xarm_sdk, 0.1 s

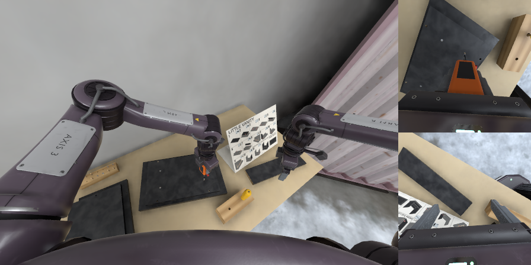R 402 -385 1003, -8 -16 -98, -90 44 0, 110. L 415 -29 969, -2 2 -100, -80 -60 0, 42. Base. Head 0 50. Camera 134 -3 1571, 64 0 -77, 0 -100 0
right.set_servo_cartesian([402.4, -384.7, 1003.3, -179.9, -10.3, -116.3])
right.set_gripper_position(850)
left.set_servo_cartesian([415.2, -29.4, 969.2, -179.9, 1.6, -53.5])
left.set_gripper_position(323)
base.move(0.0, 0.0, 0.0)
head.move(-0.1, 49.9)

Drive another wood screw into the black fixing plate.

right.set_servo_cartesian([402.3, -384.7, 1003.4, -179.9, -10.3, -116.3])
left.set_servo_cartesian([414.2, -29.4, 965.8, -180.0, 1.5, -53.5])
left.set_gripper_position(246)
base.move(0.0, -0.2, 0.0)
